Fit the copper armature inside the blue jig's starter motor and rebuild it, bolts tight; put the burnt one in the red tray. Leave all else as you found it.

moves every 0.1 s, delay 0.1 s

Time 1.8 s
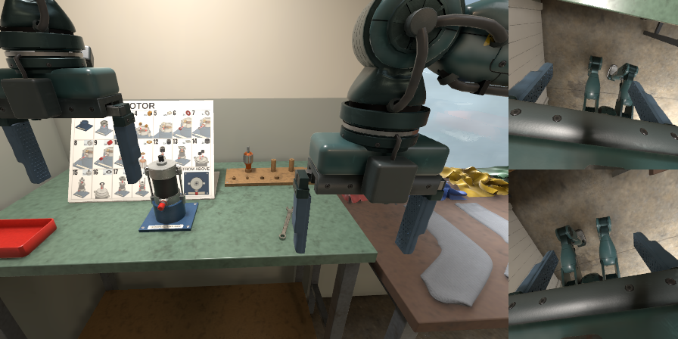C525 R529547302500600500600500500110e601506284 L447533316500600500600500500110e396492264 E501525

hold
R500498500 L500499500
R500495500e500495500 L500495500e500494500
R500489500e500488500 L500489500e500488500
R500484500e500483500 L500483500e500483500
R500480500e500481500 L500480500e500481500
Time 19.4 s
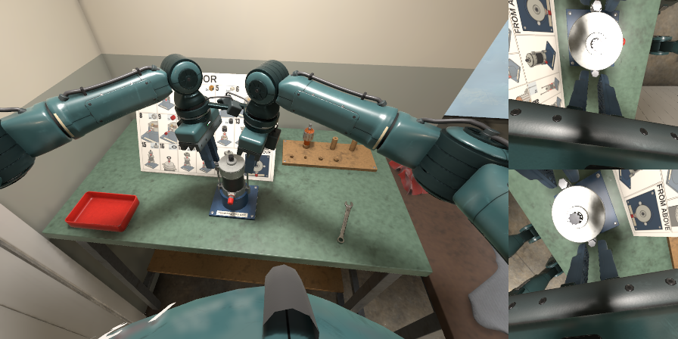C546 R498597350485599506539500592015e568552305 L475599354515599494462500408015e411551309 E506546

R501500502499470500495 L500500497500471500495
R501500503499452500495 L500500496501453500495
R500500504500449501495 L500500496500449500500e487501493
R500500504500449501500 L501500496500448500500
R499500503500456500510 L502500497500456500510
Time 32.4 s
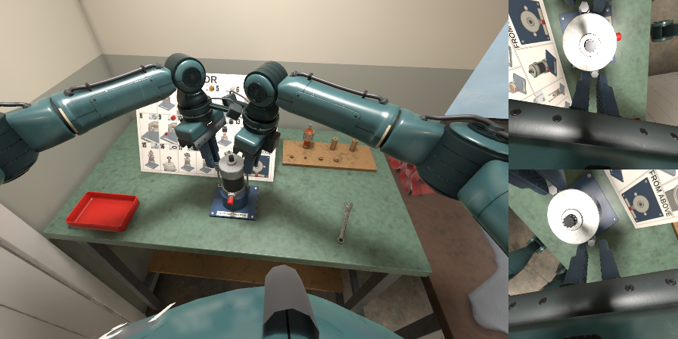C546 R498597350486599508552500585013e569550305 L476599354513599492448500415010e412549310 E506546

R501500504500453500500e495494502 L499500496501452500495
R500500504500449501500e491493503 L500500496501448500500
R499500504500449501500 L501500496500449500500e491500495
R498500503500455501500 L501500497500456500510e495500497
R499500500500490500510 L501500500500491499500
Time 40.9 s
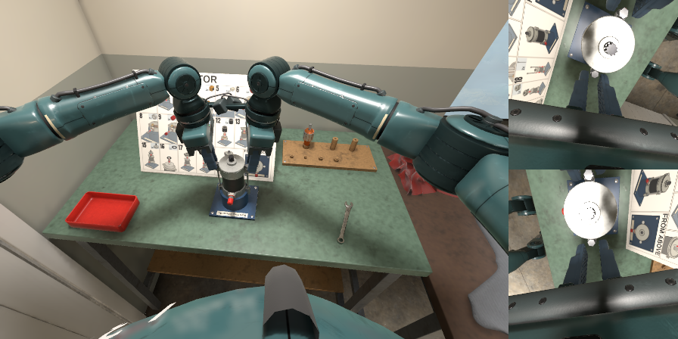C546 R498597350484599502511500599019e568548306 L475599353515599498489500401015e409549308 E506546

R498500497500545500490e503498500 L501500503500545500493
R500500500500509500500 L501500500500509500500
R501500502500471500481 L500500498500470500495e491499496
R501500503499452500500 L499500496500452500495
R500500504499449501500 L500500496500449500500
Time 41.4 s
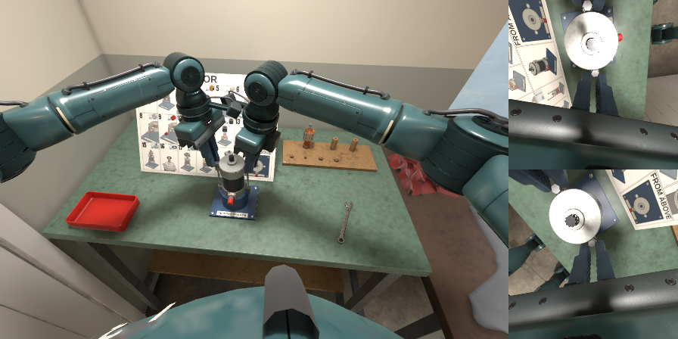C546 R498597350485599504526500596009e568548306 L475598354515599496474500404009e409548309 E506546

R500500504500449501500 L501500496500448500500
R499500503500456501500 L502500497500456500510
R500500501500491500510e496497501 L501501499500492500500
R501500498501529500506 L500501502500530500500
R501500497501548500500 L500500504499547500500e506495504
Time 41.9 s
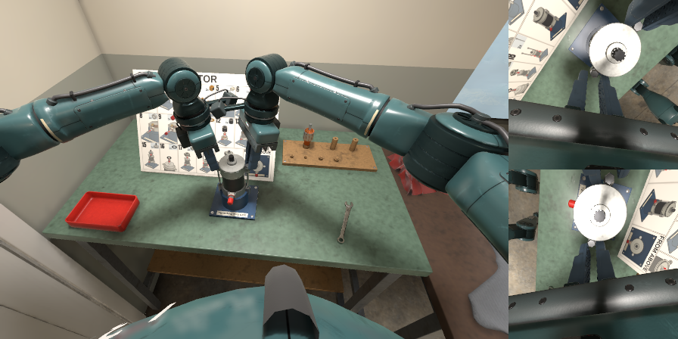C546 R498597351485599495474500597018e566547306 L476599352515599504526501403019e407549307 E506546

R500501496500551500500 L500499504499551500500
R499500496500551499500 L501499504500552500500
R499500497500544499494e502499500 L501500503500544499490
R499500500500509500500 L500500501500509500500
R501500502500471501495 L499500498500471500486
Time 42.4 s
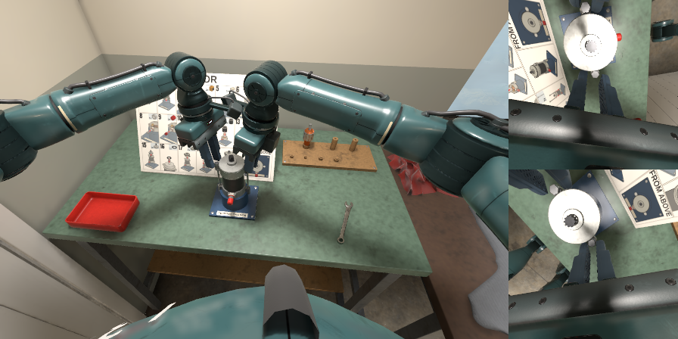C546 R498597349487599508552500585010e569548306 L476599354514599492448500415014e412548310 E506546

R501500504500453501495 L499500496501452500500
R500500504500449500500 L500501496501448500500e487501493
R499500504500449500500 L501501496500449500500e491500495
R499500504500455500510 L501500497500456500500e496499498
R499500501500491500500 L501500499500491499510
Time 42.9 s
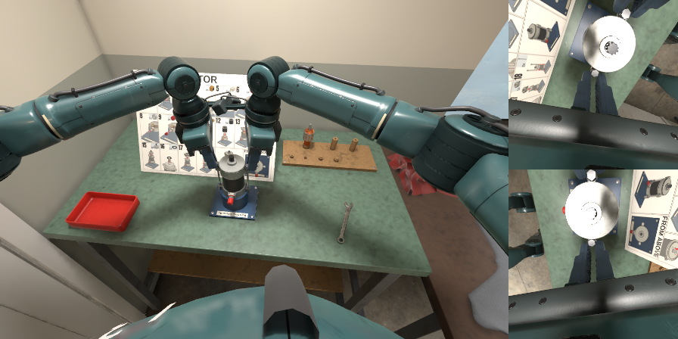C546 R498597351485599497479500598009e565547306 L475599353515599504521501402009e407549307 E506546

R500500498500530500503 L500501502499529499506
R501501496500548500500e516502498 L500501504499548500500
R501500496500551500500e515499498 L501500504500552500500
R499500497501551500500 L501499504500551500500
R499500497500545500493 L501500503500544500494
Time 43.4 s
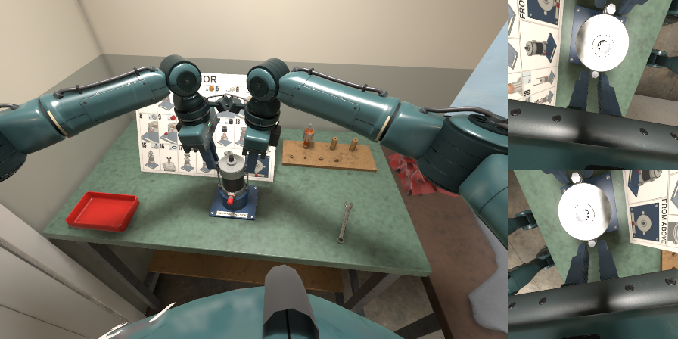C546 R498597350484599503520500598015e568547306 L476599354516599497479500402015e409548309 E506546

R499500499500511500500 L500500501500511500500
R501500502500474500495 L500500498500474500495e492500496
R501500504499457500495 L499500496501457500495
R500500504499453500500 L500500496501454500500
R499500504500453501500 L501500497500453500500
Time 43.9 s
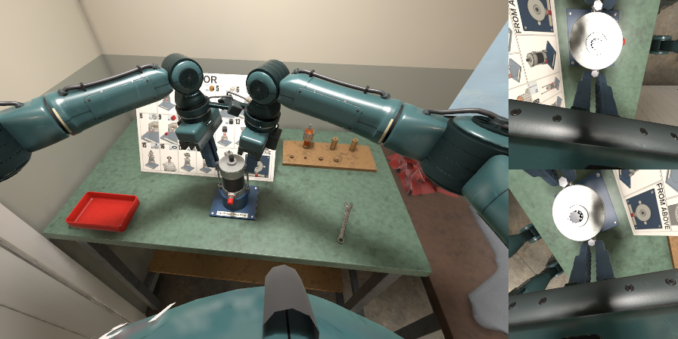C546 R499597350485599503522500598009e568548306 L475599354515599497478500402009e409548309 E506546

R499500503500456501500 L501500497500456500500e494499497
R499500502500473501500 L501500498500473499500
R499500501500490500500 L501500499500490499500
hold
hold
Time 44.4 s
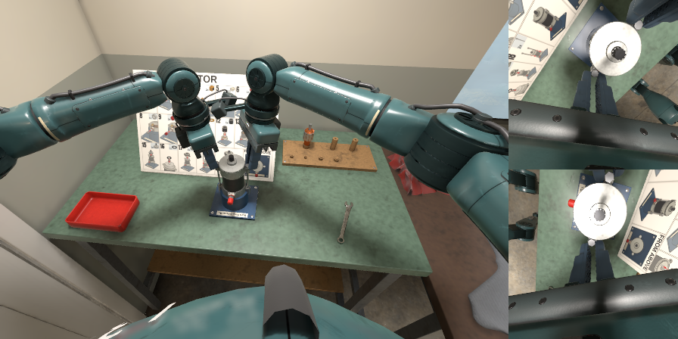C546 R498597352486599494463500593009e563547306 L475598352514599506538500407009e406548307 E506546

R500500498500520500510e509499499 L500500502500520500510
R500500497501540500506 L500500503500540500506
R500500497501547500500 L500500503500547500500
R500500497500546500500 L500500504500546500500
R499500497500546500500e507499499 L501500504500546500500
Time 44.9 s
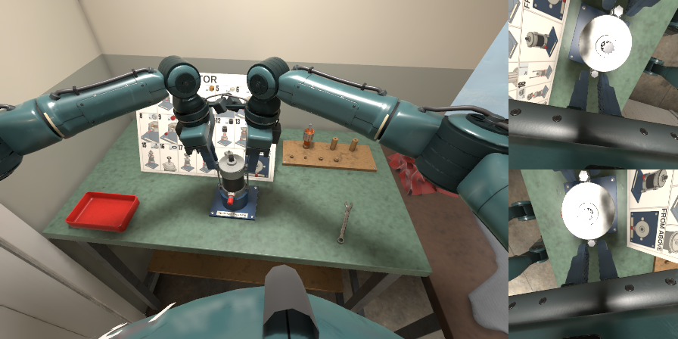C546 R498597351484599502508499600015e568547306 L475599353516599499492500400015e408548308 E506546

R499500497500540500494 L501500503500540500494
R500500499500507500500 L500500500500507500500
R501500502499470500495 L500500497500470500495e491498496
R501500504499452500495 L500500496500452500495
R500500504500449501500 L500500496500449500500
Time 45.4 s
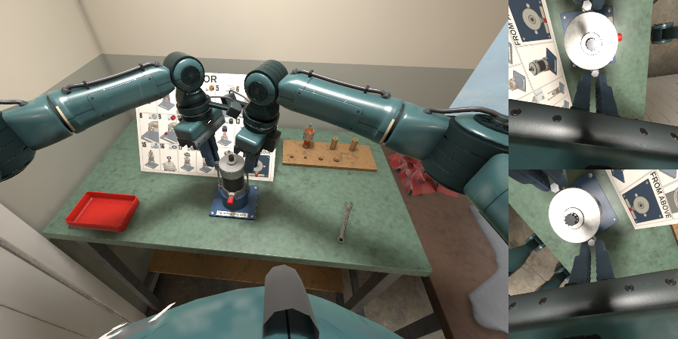C546 R498597350486599505535500594009e569547306 L475598354515599495465500406009e410548309 E506546

R499500504500449501500 L501500496500448500500
R499500503500455501510 L501500497500455500510
R499500500500491500500e496497501 L501500499500491499500
R500500498500530500500 L500501502500530500500
R501500497501548500500 L500500504500548500500
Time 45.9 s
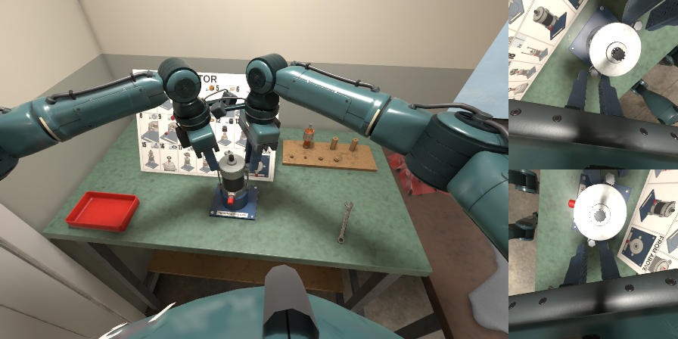C546 R498597351485599496474500597019e566547306 L476598352515599504526500404019e407549307 E506546

R501501497500551500500e513501498 L500500504500551500500e510495507
R499500496500551499500 L501500504500551500500
R498499497500544499490 L501500503499545500490
R499500499500509500500 L500500500500509500500
R501501502500471501482 L499500498501470500487
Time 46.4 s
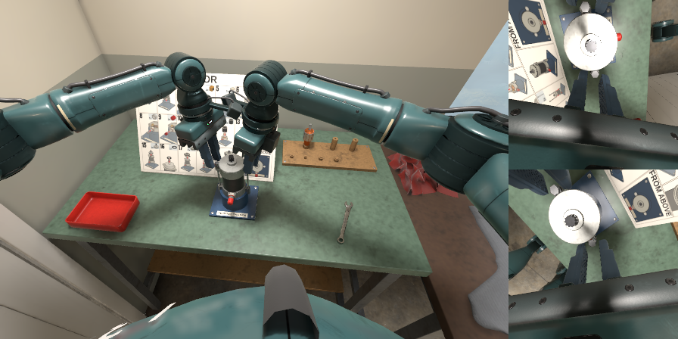C546 R498597349487599509553500585014e569547306 L476599354513599491446500416010e411548310 E506546

R501500503499453501500 L499500497501452500500
R500500504499449500500 L500500496500449500500e489501494
R499500504500448500500 L500500496500449500500e490497495
R499500503500455501500 L501500497500456500510
R500500500500491500510 L500500500500491499500
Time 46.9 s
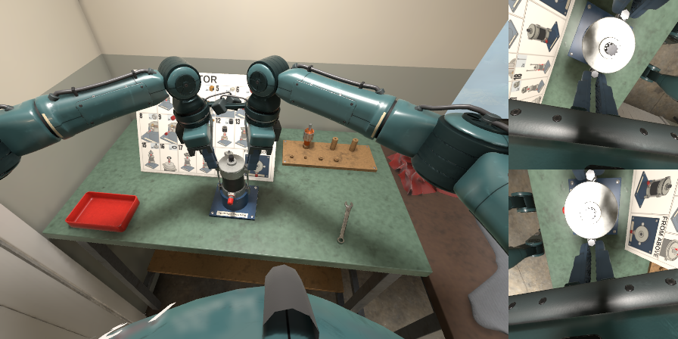C546 R498597351485599496479501598009e565547306 L475599353515599504521501402009e406548307 E506546

R500500498501530500506e512500499 L499500502499530499500
R500500496501548500500 L500500503499548500500
R501500496500551500500 L501500504500551500500
R499500497500552500500e507501499 L501500504500552500500
R498500498500545500494 L501500503500545500490
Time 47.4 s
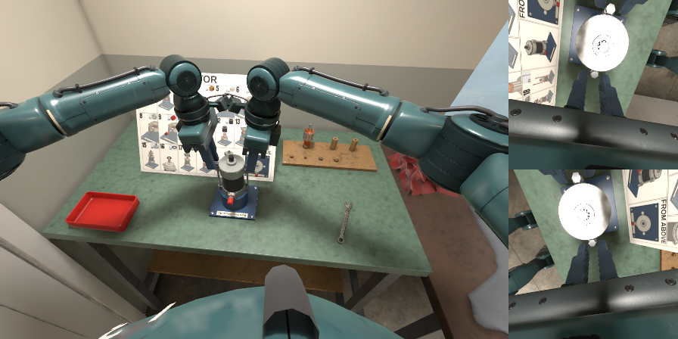C546 R498597350485599505530500595015e569547306 L476599354515599495470500405019e410548310 E506546

R499499499500511500500 L500499501500511500500
R501499501499474500495 L499499498500474500482
R501499503499457500495 L499499497501456500500e486499493
R501499503500453500500 L499499497501453500500
R500499503500453500500e489493502 L500498497500453500500
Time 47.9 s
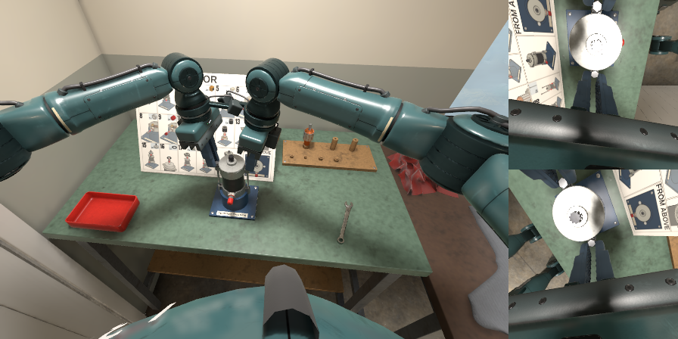C546 R498597350485599503522501598009e568547306 L476598353515599497479500402009e409548309 E506546

R500499503500457501500 L500499497500457500500
R500499502500473501500 L500500498500473500500
R500499501500490500500 L500500499500490500500
R500500500
hold
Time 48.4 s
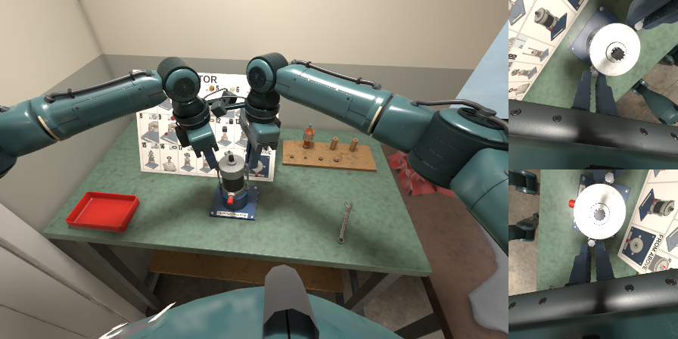C546 R498596351485599494463500593009e564545306 L476598352515599506537500407009e406548307 E506546

hold
hold
R500500500500500500510 L500500500500500500510
R500500500500500500506 L500500500500500500506
hold
hold
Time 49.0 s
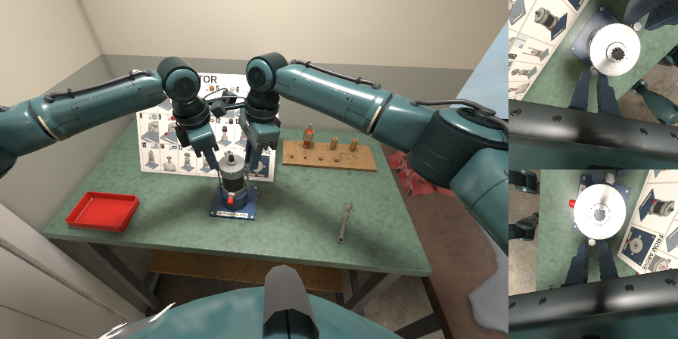C546 R498596351485599494463500593015e564546306 L476598352515599506537500407015e406548307 E506546

R500500500500500500503 L500500500500500500503
hold
R505499501501503502509 L493500498500501499503
R513497502501509507500 L482499495500503496500
R514499500501514512520 L480503496501506491508
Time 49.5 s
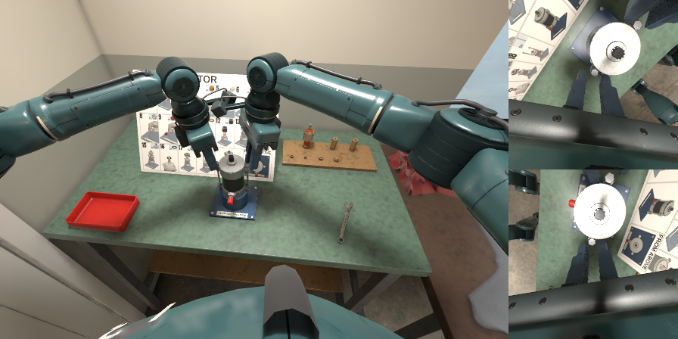C546 R499596352484599495465499594015e565546306 L474598352515599506537500407020e405548306 E506546

R504503496502519515500 L487510500502509486500
R496506494502522517527 L493515503502510483507
R494507493502522518500 L495516505502511482500
R494507492503522518519 L495516505502511482508
R494506492503522518500 L495516504503511482500
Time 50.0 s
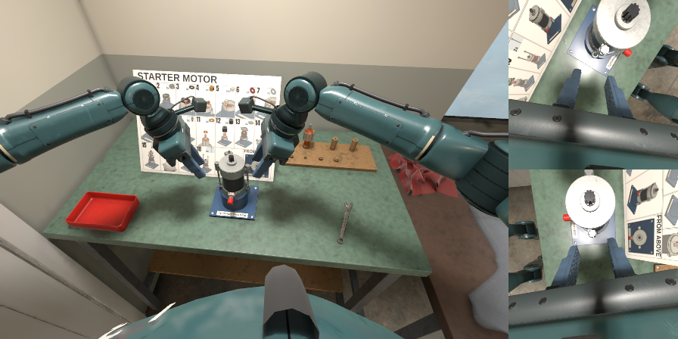C546 R501598350457590508500491600045e584555300 L468603352540591505521496402035e393554296 E506546

R495506493502522518512 L496516504503511483507
R495506494502522518500 L499515503502511483500
R493505496502520517521 L503512502502510484505e503513497
R490504498502518515500 L507510500502509485500
R490504500502515512500 L508508499502507488500
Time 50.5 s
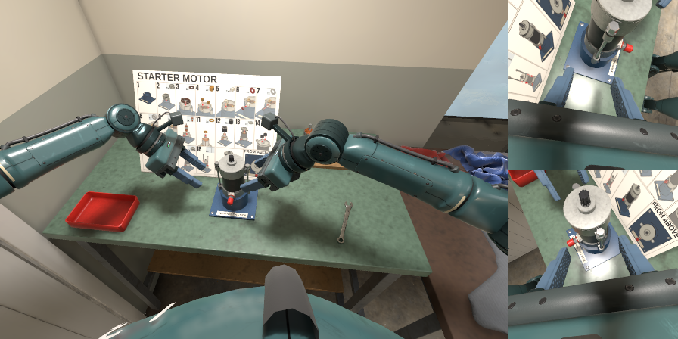C546 R498600346438571534543494590075e596569289 L466611354568574498500497400055e392562291 E506546

R492503502501511509500e498514492 L507506499502505492500
R495502501500506505500 L505502499501503496500
R498501500 L502501499
hold
L500500500500500500500
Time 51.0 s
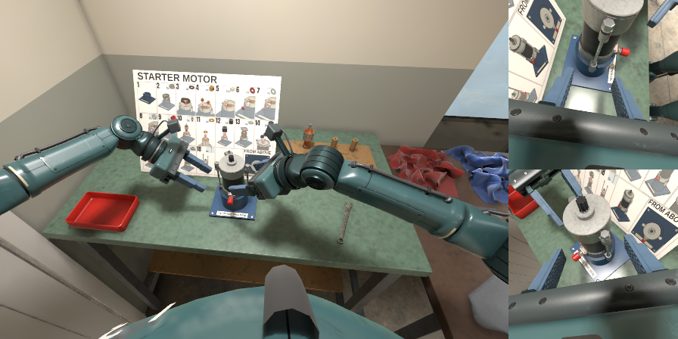C546 R494602346435561545558500582085e595575286 L469614354576564493491500400055e394566291 E506546

hold
R496504503500500500492 L503503500500500500483
R489510509 L510508499
R484515512500500500486 L514512499500500500477
R483515512 L513512499
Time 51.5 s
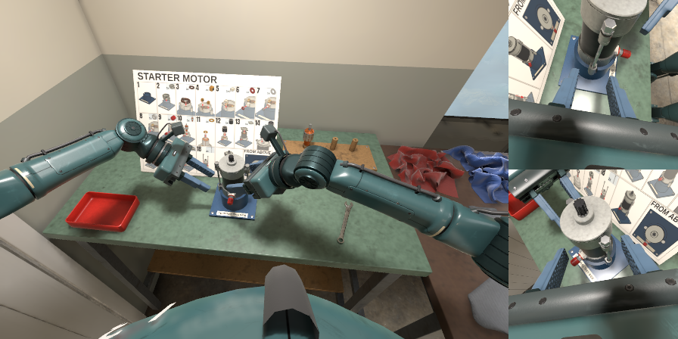C546 R491604349435562545558500582073e593576287 L472616353576564493491500400036e395567292 E506546

R486513510 L511510499500500500492
R490510507 L509508499
R494506504 L507505499
hold
R500501500501500500497
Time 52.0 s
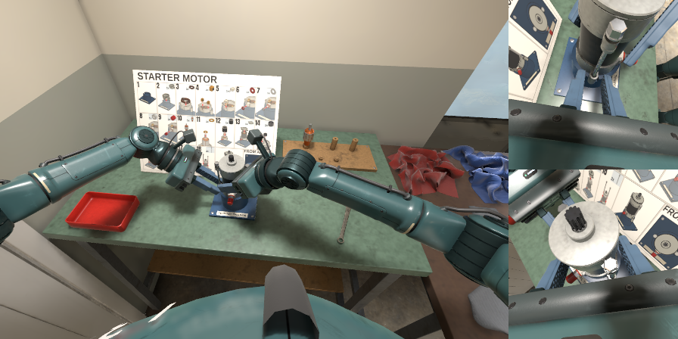C546 R485610353435561545558500582069e585578289 L477620353576564493491500400024e399570293 E506546

R500500500
R500500500500500500460 L500500500500500500476
R500499500500500500460
R500500500500500500460
R500500500500500500490 L500500500
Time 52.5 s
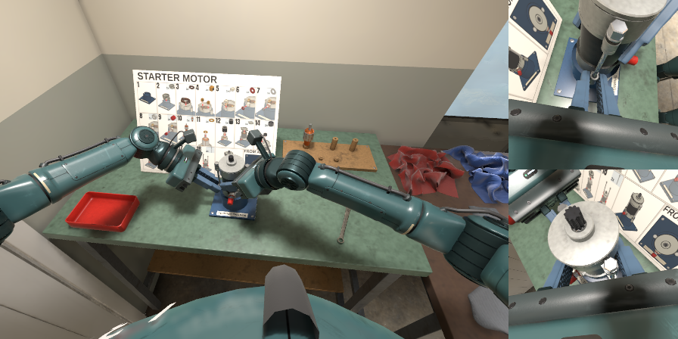C546 R485610353435561546558500582056e585579289 L477620353576564493491500400011e399570293 E506546

R500500500500500500490
R500500500500500500490
R500498500
R500494500
R500491501
R500488501
R500490500
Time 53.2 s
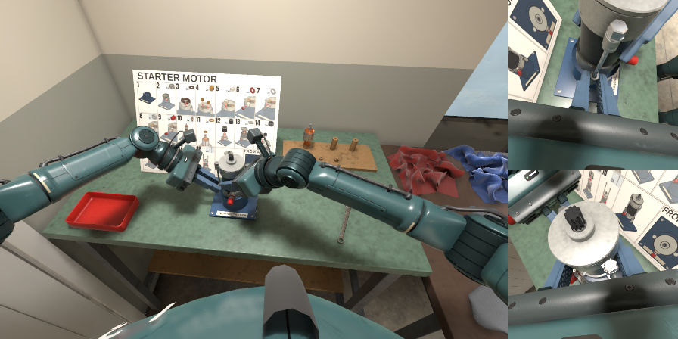C546 R485609353436562545558500582056e585578289 L477620353576564493491500400011e399570293 E506546

R500492499
hold
R500498500
hold
R500491500
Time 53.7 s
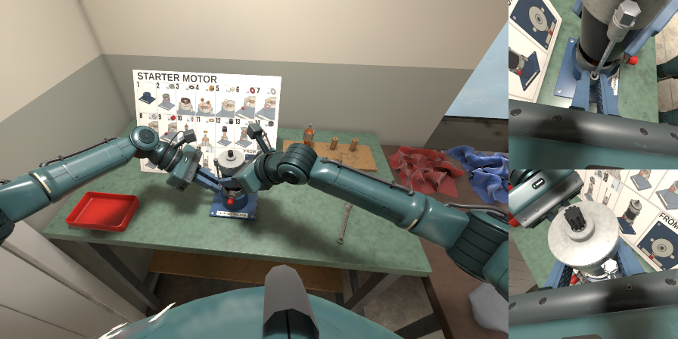C546 R485606353436562546558500582056e585577290 L477620353576564493491500400011e399570293 E506546

R500476500
R500462501 L500500500500500500517
R500456500
R508459498
R522466496e520482500
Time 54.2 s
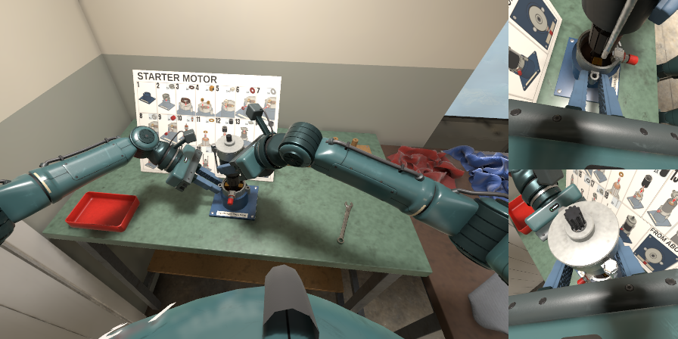C546 R485593353436562545558500582056e586572293 L477620353576564493491500400021e399570293 E506546

R536480493e532487490
R545496491e539495479
R550508490e541499472 L495495500
R552510489e541498468 L485487501
R552510489e539495466 L480480502500500502503
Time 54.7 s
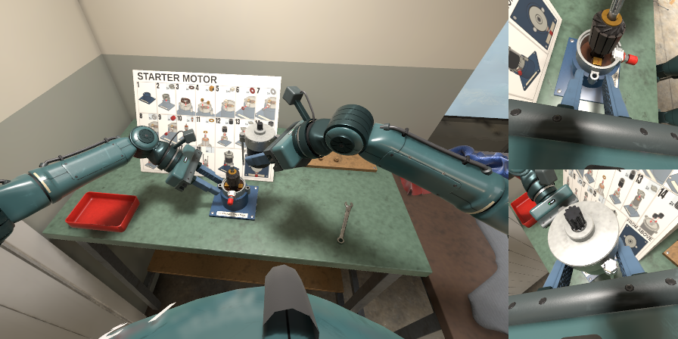C546 R507586348436562546558500582056e607566282 L475619353576564493491500400028e397569292 E506546

R552510489 L482477502500499506500
R552512489 L487476501500497511507
R551514489 L492476500499495517500
R545521490 L496476500499494521507
R537530492 L499475501499494522500
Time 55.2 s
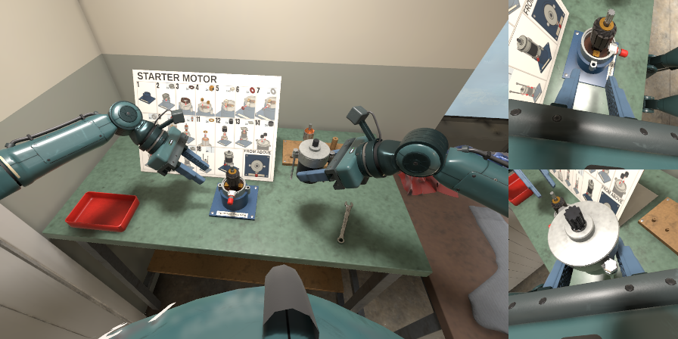C546 R535593343436561546558500582056e624562263 L468606354562578496497498400042e393558294 E506546

R526539494 L503477500499494522505e511473519
R514545496 L508480499499494522500e518476522
R505547498 L513485499500494521500
R501546499 L519490498500495518500
R500538499 L522495497500496515500
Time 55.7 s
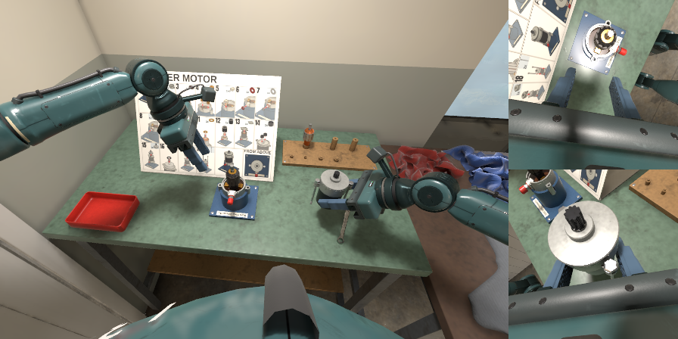C546 R544614341436561546558500582056e624567257 L471596354530595500508497400050e400548303 E506546

R500524499 L524499497500496513500
R500512499 L523500497499496512500
R500509499 L521501497499497511500
R500507499 L516501498500498508500
R500504499 L511500498500499506500
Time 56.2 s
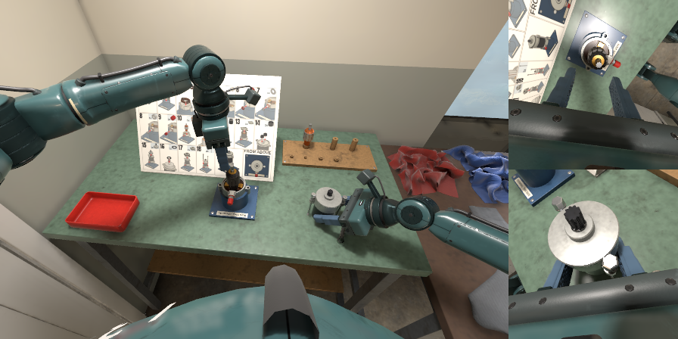C546 R544628341436561546558500582056e621573257 L485595352504600500516499401050e419544314 E506546

R500501499 L506499499
L502500500500500501500
hold
hold
hold
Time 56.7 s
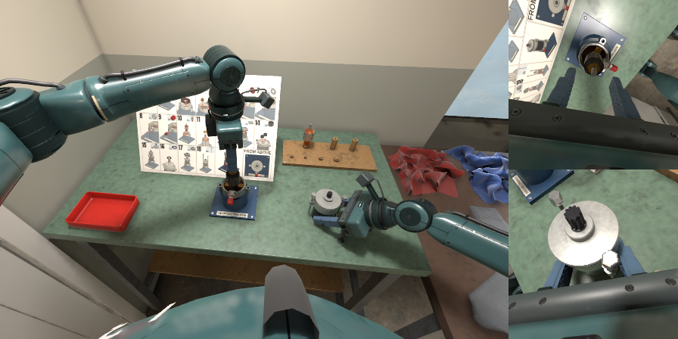C546 R544628341436561546558500582056e621573257 L487595352500600500516500401050e422544315 E506546

R500501500500500500512 L501507499500500500483
R500500500 L501515499500500500477
L501518500
L500516501500500500487
L500513500
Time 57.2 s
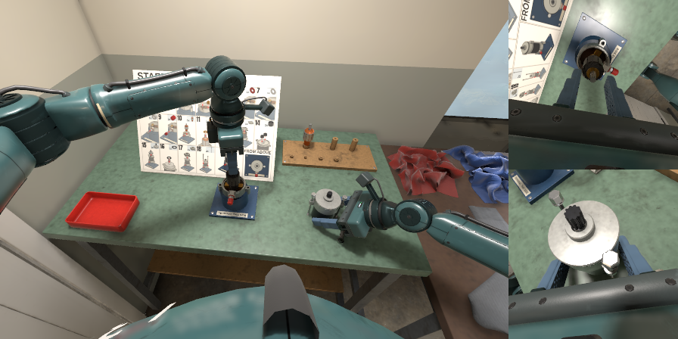C546 R544628341436561546558500582068e621574257 L487600352500600500516500401030e423546315 E506546

R501500500500500500510 L500508500
L500504500
R500500500
hold
R501498499 L500500500500500500474
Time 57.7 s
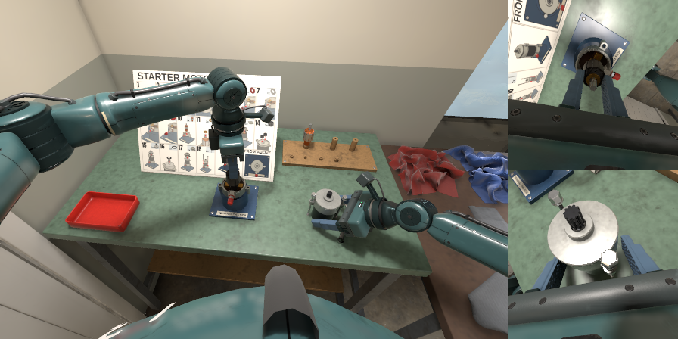C546 R544628341436561546558500582078e621574257 L487604352500600500516500401026e423548314 E506546

R512491491
R523482484
R526476482500502500500
R523472485500505500500
R515469493501511500500
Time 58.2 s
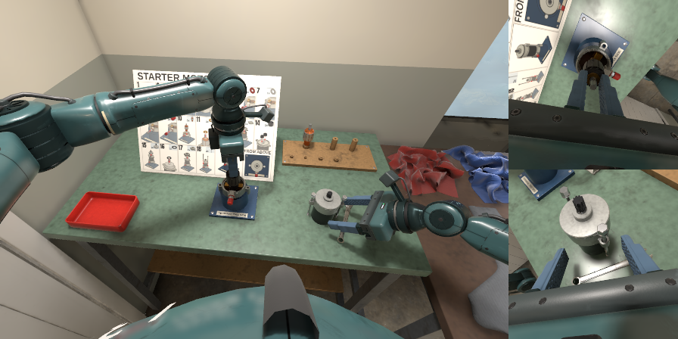C546 R554620335437561548560500580078e627567250 L487604352500600500516500401018e423548315 E506546

R507467500502517501500e508486486
R502466505503520502500e502502486
R500466512503523502500e495516493
R499470525503524502500 L500500500
R495479542503523501500 L499495500
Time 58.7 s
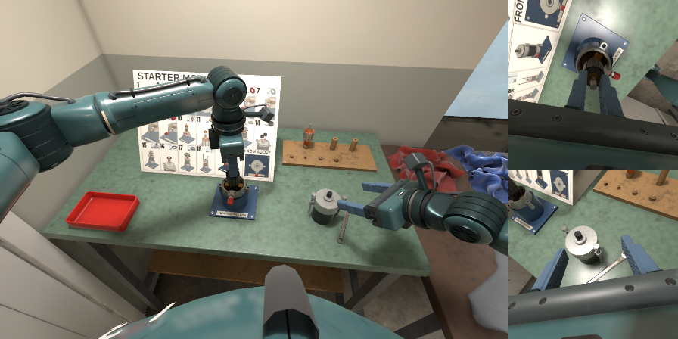C546 R556602337456558569583498555078e630564242 L487604352500600500516500401018e423548315 E506546

R490490552503520501500 L500490500e499491501
R487496556503518501500 L500487500
R487500555502517501500 L500486500
R487501555502517501500 L500485500
R487501555502517500500 L500487500
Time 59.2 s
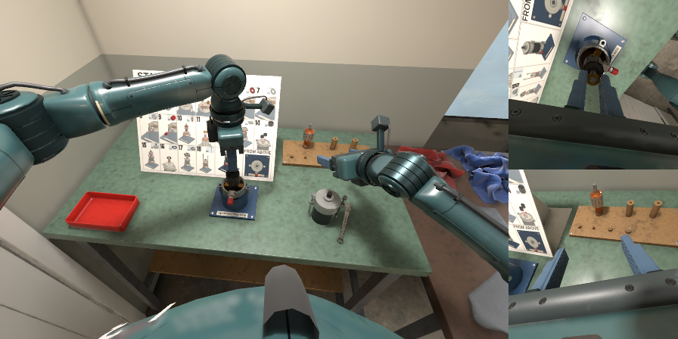C546 R551598365482553583597499522078e612583262 L487598352500600500516500401018e422545315 E506546

R487501555502516500500e450506542 L500493500
R487504553502515500500e451500539
R489512551502514500500e451497534
R492524543502511500497e457497525
R496539530e469499513
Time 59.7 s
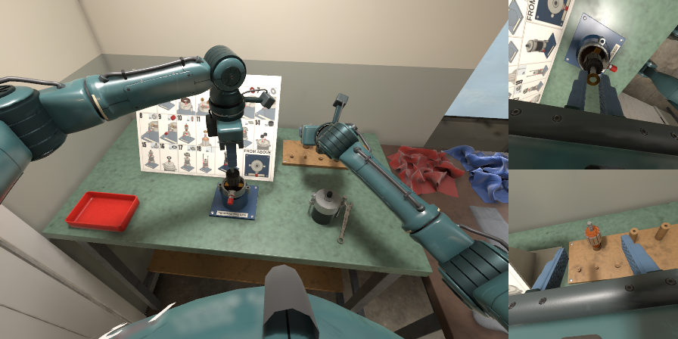C546 R545602396507550586600500492076e580586285 L487595352500600500516500401018e423543315 E506546

R500541517
R501523507
R500507502
hold
hold
hold
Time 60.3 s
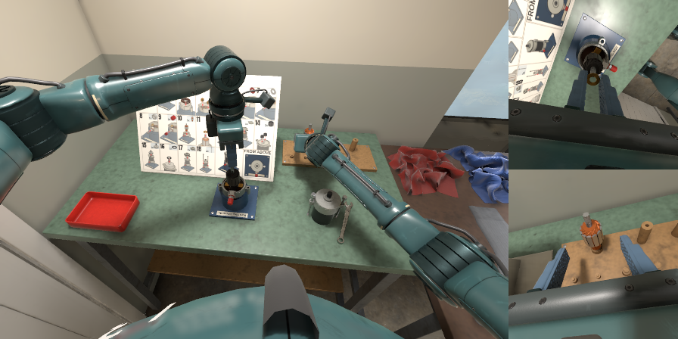C546 R544613400508550586600500491075e575587286 L487595352500600500516500401018e422543315 E506546

hold
R501502510500500500484
R502504519500500500475
R502506521
R501508519500500500488
R501508514
